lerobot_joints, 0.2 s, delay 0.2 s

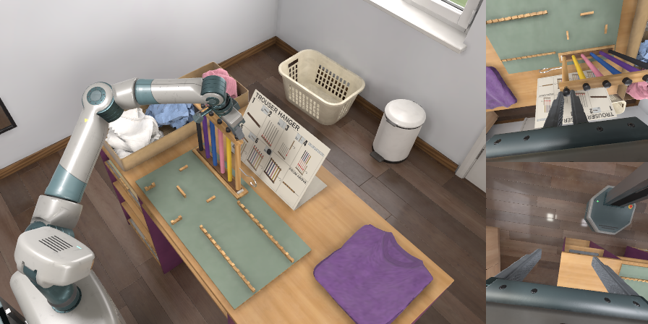R joints 31 109 -9 125 -63 99 -150, 332 -506 312, 0 0 -100, 0 100 0, 128. L joints 120 34 -105 80 100 -82 44, 749 244 358, 34 0 -94, 0 100 0, 17. Torso joints 658. Base. Camera 143 -552 1442, 39 49 -78, 79 -62 0
{"right_j1.pos": 31.0, "right_j2.pos": 108.8, "right_j3.pos": -8.8, "right_j4.pos": 124.7, "right_j5.pos": -63.1, "right_j6.pos": 99.1, "right_j7.pos": -149.7, "right_grip.pos": 100, "left_j1.pos": 120.0, "left_j2.pos": 34.3, "left_j3.pos": -105.4, "left_j4.pos": 79.9, "left_j5.pos": 100.1, "left_j6.pos": -82.0, "left_j7.pos": 43.8, "left_grip.pos": 13, "t1.pos": 657.8, "forward.pos": 0.0, "left.pos": 0.0, "turn_left.pos": 0.0}

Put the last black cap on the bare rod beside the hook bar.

{"right_j1.pos": 31.0, "right_j2.pos": 108.8, "right_j3.pos": -8.8, "right_j4.pos": 124.7, "right_j5.pos": -63.0, "right_j6.pos": 99.1, "right_j7.pos": -149.7, "right_grip.pos": 100, "left_j1.pos": 119.3, "left_j2.pos": 34.8, "left_j3.pos": -105.3, "left_j4.pos": 80.9, "left_j5.pos": 99.5, "left_j6.pos": -81.1, "left_j7.pos": 44.4, "left_grip.pos": 25, "t1.pos": 657.8, "forward.pos": 0.0, "left.pos": -0.1, "turn_left.pos": 0.0}
